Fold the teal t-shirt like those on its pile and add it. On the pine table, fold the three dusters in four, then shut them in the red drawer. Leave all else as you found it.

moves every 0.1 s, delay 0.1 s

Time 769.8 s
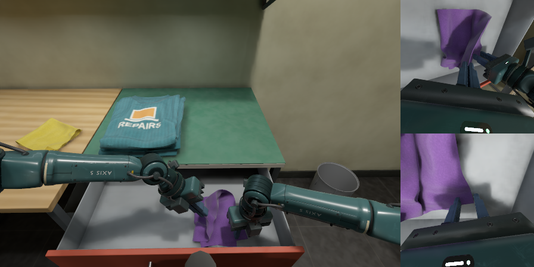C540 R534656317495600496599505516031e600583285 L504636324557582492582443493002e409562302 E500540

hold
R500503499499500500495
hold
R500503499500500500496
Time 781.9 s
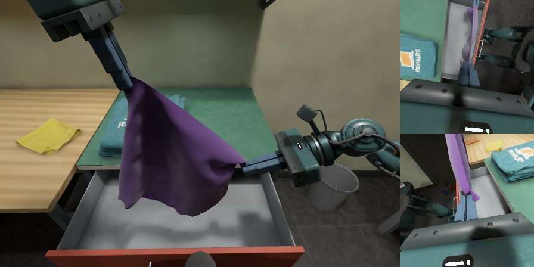C540 R524583320409540501501500600002e624569264 L473534321524597500498500400002e398509291 E500540

R479517501500500509500 L503495500
R478517500500500509500 L503496501500500501500
R477516500500501509500 L503496500
R476515500500501509500 L503496500500500501500
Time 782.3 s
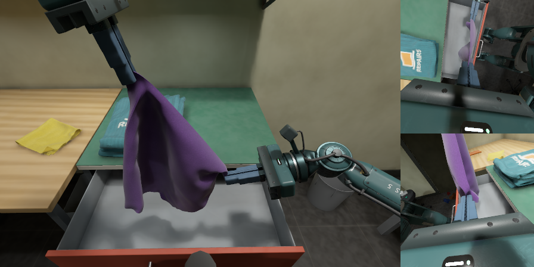C540 R515591320404527501501500600002e619579265 L475532321522598499498500400002e400508292 E500540

R475515500500500509500 L502496500
R475514500500500509500 L502497500501500501500
R481510500500500507500
R490506500500500504500 L501498500
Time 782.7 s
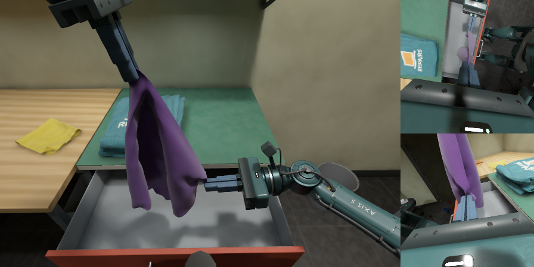C540 R504597321401513502502500600002e610590265 L476531321520598500498501400002e402506292 E500540

R496503500
R499501500
hold
hold
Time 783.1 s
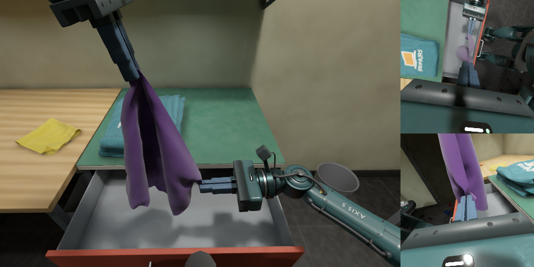C540 R502598321401510502502500600002e607593265 L476531321520598500498501400002e402506293 E500540

hold
hold
hold
hold
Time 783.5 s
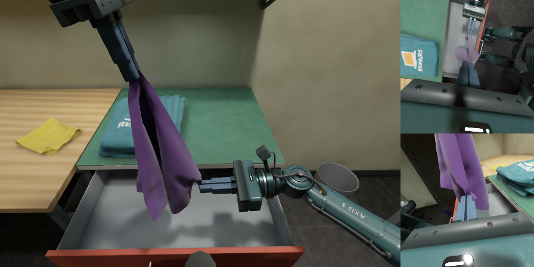C540 R502598321401510502502500600002e607593265 L476531321520598500498501400002e402506293 E500540

hold
hold
R501500500500500499510
R501500500500500499505
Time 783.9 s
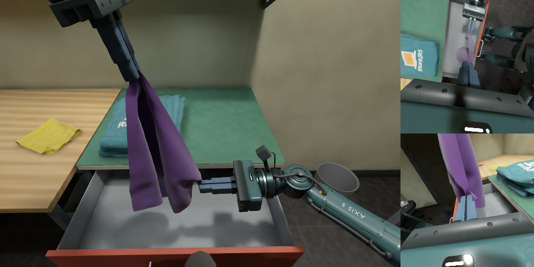C540 R502598321401510502502500600002e607593265 L476531321520598500498501400002e402506293 E500540

R501500499501500500511
hold
R500500500500500500522
hold
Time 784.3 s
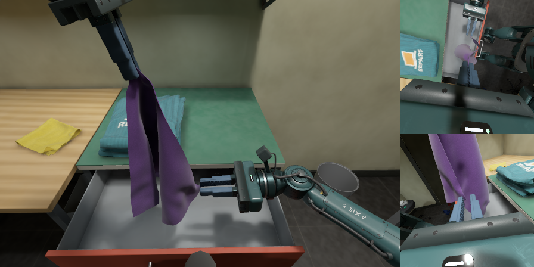C540 R502598321401510502502499600020e607593265 L476530321521598500498501400002e402506292 E500540

R501501500500499500510
R502501499
R504501500
R508503500500500501500
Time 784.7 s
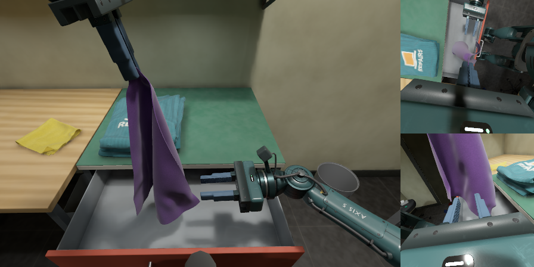C540 R503599320401510501501499600035e607593265 L476530321521598500498501400002e402506292 E500540

R513505500500501502504
R518506500
R519505500500500501500
R514504500
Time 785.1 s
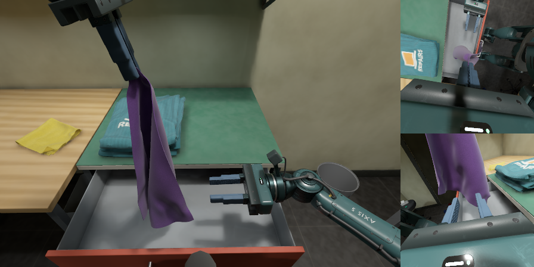C540 R509601320400509502502499600039e609593261 L476530321521598500498501400002e402506292 E500540

R508503500500500501500
R504501501
hold
hold
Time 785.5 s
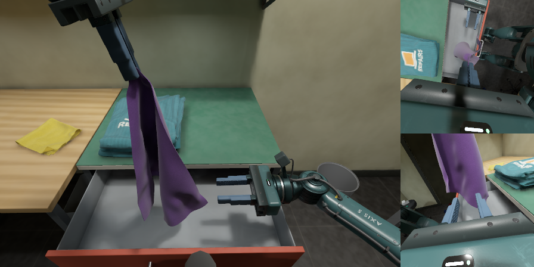C540 R513602320400508502502499600039e610593259 L476530321521598500498501400002e402506292 E500540

hold
hold
hold
hold
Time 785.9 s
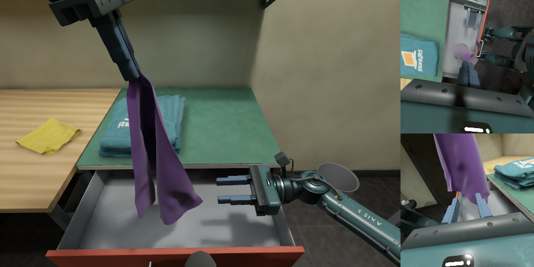C540 R512602320400508502502499600039e610593259 L476530321521598500498501400002e402506292 E500540

hold
hold
hold
hold
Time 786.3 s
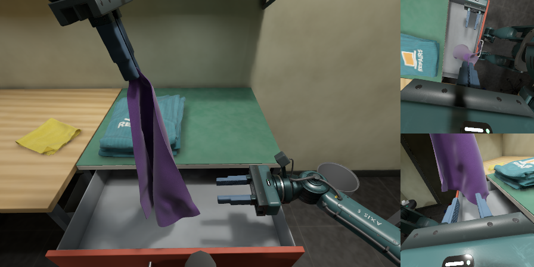C540 R512602320400508502502499600039e610593259 L476530321521598500498501400002e402506292 E500540

hold
hold
hold
hold
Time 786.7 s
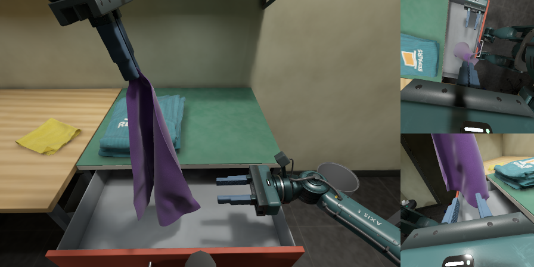C540 R512602320400508502502499600039e610593259 L476530321521598500498501400002e402506292 E500540

hold
hold
hold
hold
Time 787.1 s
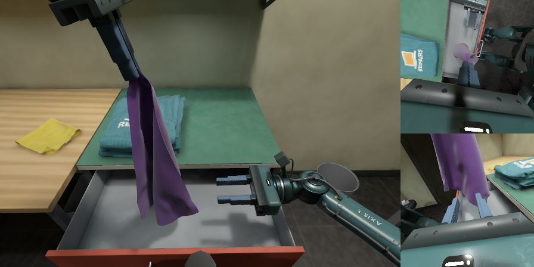C540 R512602320400508502502499600039e610593259 L476530321521598500498501400002e402506292 E500540

hold
hold
hold
hold
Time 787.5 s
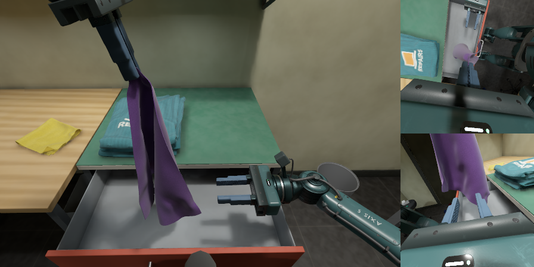C540 R512602320400508502502499600039e610593259 L476530321521598500498501400002e402506292 E500540

hold
hold
hold
hold
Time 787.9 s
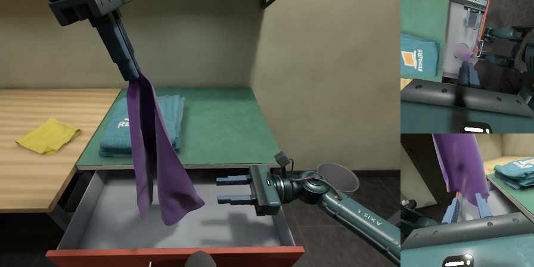C540 R512602320400508502502499600039e610593259 L476530321521598500498501400002e402506292 E500540

hold
hold
hold
hold
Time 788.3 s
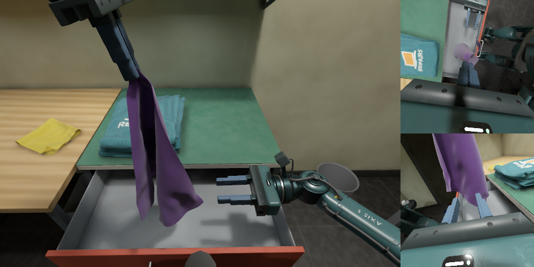C540 R512602320400508502502499600039e610593259 L476530321521598500498501400002e402506292 E500540

hold
hold
hold
hold
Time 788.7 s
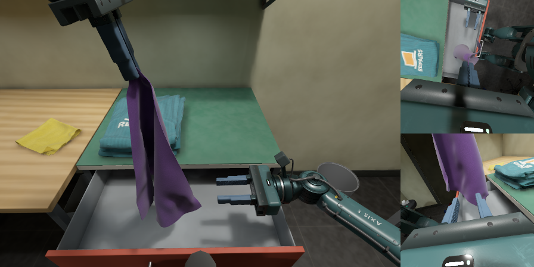C540 R512602320400508502502499600039e610593259 L476530321521598500498501400002e402506292 E500540

hold
hold
hold
hold
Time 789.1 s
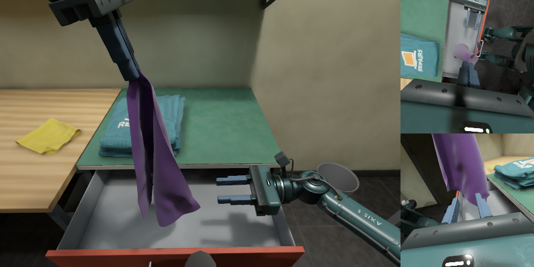C540 R512602320400508502502499600039e610593259 L476530321521598500498501400002e402506292 E500540

hold
hold
hold
hold
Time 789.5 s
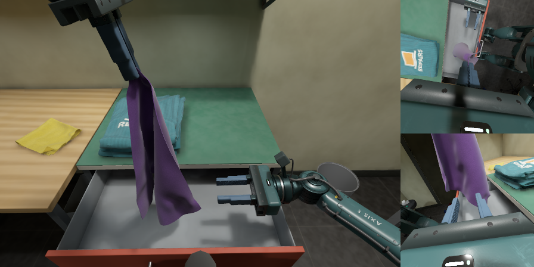C540 R512602320400508502502499600039e610593259 L476530321521598500498501400002e402506292 E500540

hold
hold
hold
hold
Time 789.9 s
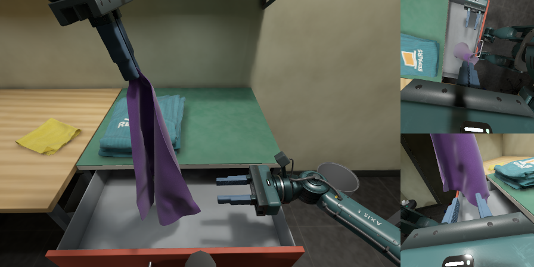C540 R512602320400508502502499600039e610593259 L476530321521598500498501400002e402506292 E500540

hold
hold
hold
hold
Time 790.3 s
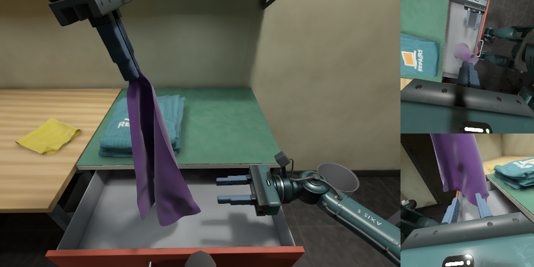C540 R512602320400508502502499600039e610593259 L476530321521598500498501400002e402506292 E500540

hold
hold
hold
hold
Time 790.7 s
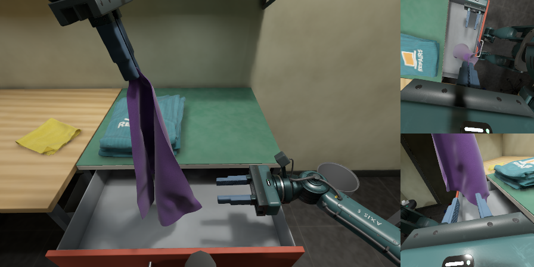C540 R512602320400508502502499600039e610593259 L476530321521598500498501400002e402506292 E500540

hold
hold
hold
hold
R499498496500499499500
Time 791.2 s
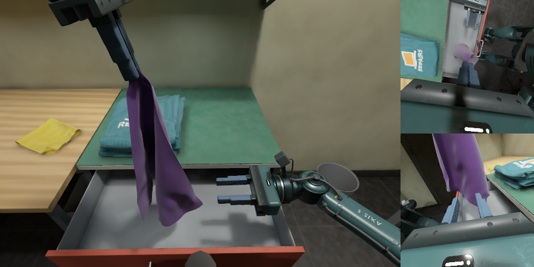C540 R512602320400508502502499600039e610593259 L476530321521598500498501400002e402506292 E500540

R497496492500498498500
R495493488500496497500
R493490483500494496500
R491491483500494495500
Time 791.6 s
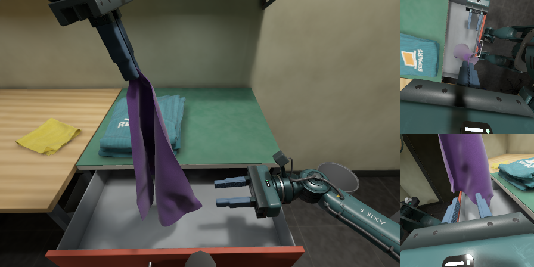C540 R511599316401511498497499600039e611592259 L476530321521598500498501400002e402506292 E500540

R490493485500494495500
R489496490499495497500
R488499494500497498500
R487501495
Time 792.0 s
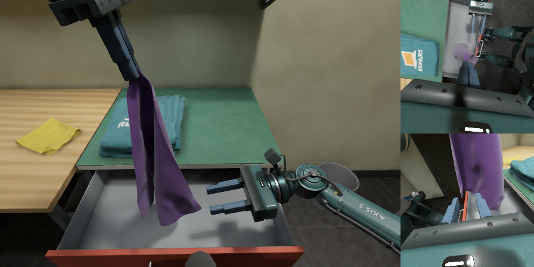C540 R506597311402517490490501599039e612589263 L476530321521598500498501400002e402506292 E500540

R487501496500500500500
R486502497
R486502498e494502507
R490502499
